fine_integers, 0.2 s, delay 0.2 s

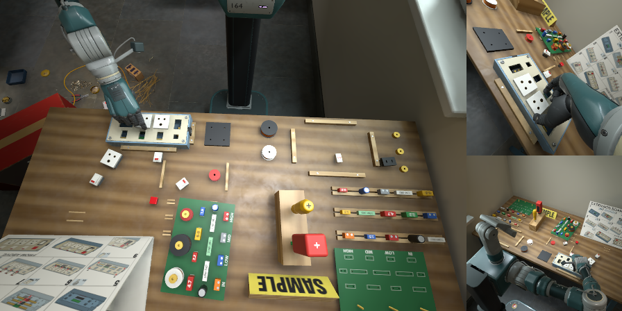R 404 -309 67, 1 -1 -100, 88 48 0, 35, tips 15 13 125, 15 81 126, 7 44 75, -10 41 66, -21 39 60. Base. Camera 719 0 667, -33 -1 -95, -6 100 1
40400,-30863,6680,15992,26872,-52,3473,1487,1279,12451,1497,8122,12562,656,4381,7464,-982,4054,6587,-2121,3877,5976,0,0,0

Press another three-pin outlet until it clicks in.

40389,-30731,6554,20586,23620,83,3427,1501,1269,12452,1500,8127,12560,657,4382,7475,-983,4052,6596,-2098,3881,5984,-2,0,-1
